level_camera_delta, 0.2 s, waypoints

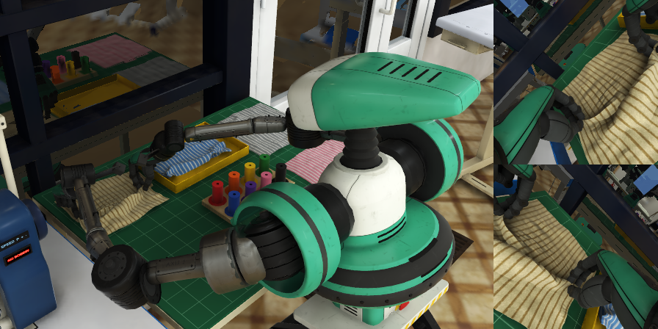R -249 948 1254, 0 100 1, -83 -1 55, 0, tips 16 41 123, 24 54 125, 6 55 125, -10 43 56, -22 42 51. L -391 948 1125, 0 100 0, 52 0 -85, 0, tips 16 -43 123, 24 -54 125, 5 -51 123, -10 -43 56, -22 -42 51. Base. Camera 1764, 2 57 82, 100 -4 0

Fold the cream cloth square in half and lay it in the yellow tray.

R500494500499500499500t502518493i498492497m499491496r499500501l500500500 L499495500500500500500t502483493i498509496m500506497r500500500l500500500 B500500500
